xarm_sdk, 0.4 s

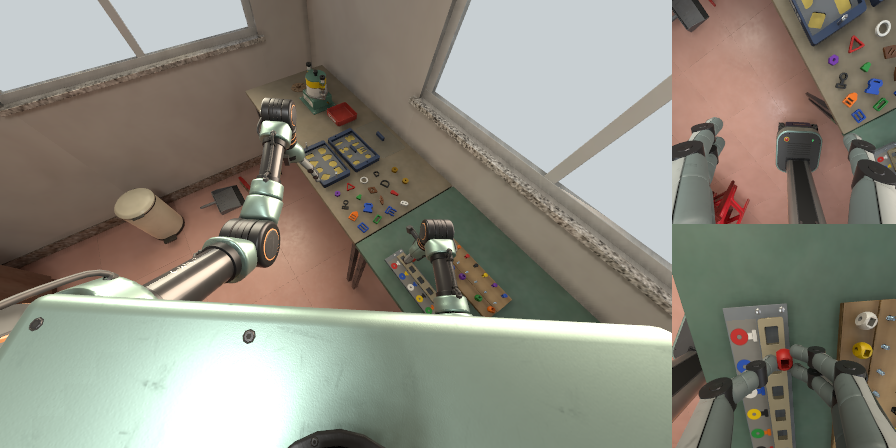R 408 -269 63, 3 -4 -100, 56 -83 5, 12, tips 0 -15 145, 12 14 146, -12 14 146. L 599 165 261, 0 0 -100, 0 -100 0, 126, tips 0 75 145, 12 -74 147, -12 -74 147. Base. Camera 119 3 852, 47 2 -88, 5 -100 0
right.set_servo_cartesian([408.0, -268.6, 63.1, 176.9, 0.0, 33.9])
right.set_gripper_position(80)
right.move_thumb(0.0, -14.7, 145.0)
right.move_index(11.5, 14.4, 146.4)
right.move_middle(-11.5, 14.2, 146.4)
left.set_servo_cartesian([598.8, 165.4, 261.2, -180.0, 0.1, 0.0])
left.set_gripper_position(850)
left.move_thumb(0.0, 75.1, 145.4)
left.move_index(11.5, -74.1, 146.5)
left.move_middle(-11.5, -74.1, 146.5)
base.move(0.0, 0.0, 0.0)

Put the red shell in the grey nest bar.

right.set_servo_cartesian([417.3, -247.0, 59.6, 176.7, -0.3, 34.6])
right.set_gripper_position(0)
right.move_thumb(0.0, -10.7, 143.8)
right.move_index(11.5, 10.5, 145.0)
right.move_middle(-11.5, 10.5, 145.0)
left.set_servo_cartesian([598.6, 165.2, 261.3, -180.0, 0.1, 0.0])
base.move(-0.1, -0.3, 0.0)
